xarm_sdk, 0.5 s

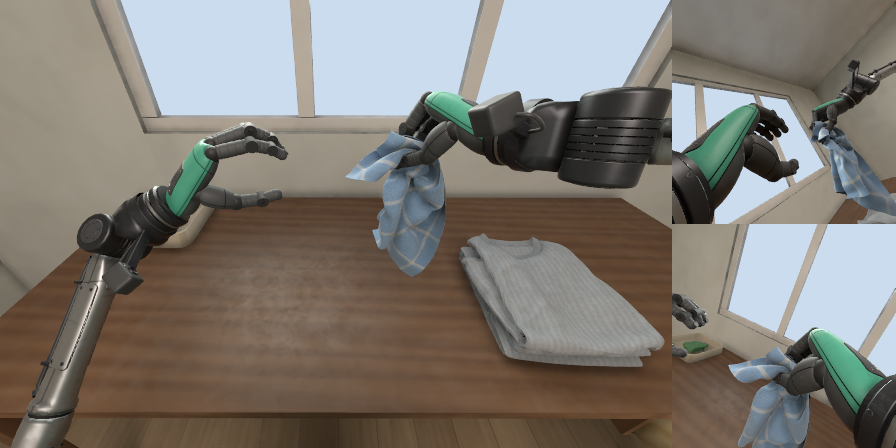R 500 -90 1216, 46 48 -75, 79 16 59, 0, tips 16 35 124, 21 51 126, 4 50 126, -13 47 122, -27 49 109. L 467 83 1201, 35 -91 -20, -7 19 -98, 46, tips 15 -16 124, 21 -77 125, 4 -78 125, -12 -78 122, -28 -80 109. Base. Head 0 32. Camera 122 0 1368, 81 0 -59, 0 -100 0
right.set_servo_cartesian([500.5, -90.0, 1215.8, 141.5, -17.6, 115.3])
right.set_gripper_position(3)
right.move_thumb(15.9, 35.3, 124.3)
right.move_index(20.6, 51.2, 125.8)
right.move_middle(3.6, 50.0, 125.7)
right.move_ring(-13.0, 47.4, 122.0)
right.move_little(-27.3, 48.9, 109.4)
left.set_servo_cartesian([466.5, 83.5, 1200.9, -101.6, 0.2, -159.0])
left.set_gripper_position(410)
left.move_thumb(15.0, -16.2, 124.1)
left.move_index(20.9, -77.3, 125.4)
left.move_middle(4.0, -77.8, 125.1)
left.move_ring(-12.5, -78.4, 121.8)
left.move_little(-27.6, -80.1, 108.8)
base.move(0.0, 0.0, 0.0)
head.move(-0.1, 32.0)

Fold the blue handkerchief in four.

right.set_gripper_position(0)
right.move_thumb(16.7, 52.6, 118.1)
right.move_index(19.7, 39.0, 120.8)
right.move_middle(4.0, 44.4, 122.8)
right.move_ring(-12.9, 47.9, 121.8)
right.move_little(-27.4, 49.7, 109.4)
left.set_servo_cartesian([461.5, 31.0, 1199.0, -100.4, 0.1, -156.6])
left.set_gripper_position(413)
left.move_thumb(15.1, -16.0, 124.1)
left.move_index(20.9, -77.4, 125.4)
left.move_ring(-12.4, -78.1, 121.8)
left.move_little(-27.6, -80.3, 108.8)
base.move(0.0, 0.3, 0.0)
